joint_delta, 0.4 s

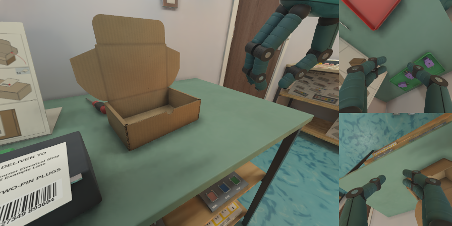R joints 85 82 -55 136 87 -84 -14, 397 -207 166, 20 8 -98, -1 100 8, 36, tips 0 -30 146, 12 23 147, -12 23 147. L joints 69 138 -82 127 100 -50 -18, 263 546 134, 11 12 -99, -89 45 -5, 45, tips 0 35 145, 12 -27 146, -12 -27 146. Torso joints 436. Base. Head -7 28. Camera 194 -11 221, 88 -10 -47, -12 -99 0

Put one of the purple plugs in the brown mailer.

R500500500500500500500495t500504499i500499499m500499499 L473513466469514513581498t500497500i500498500m500498500 B500500500
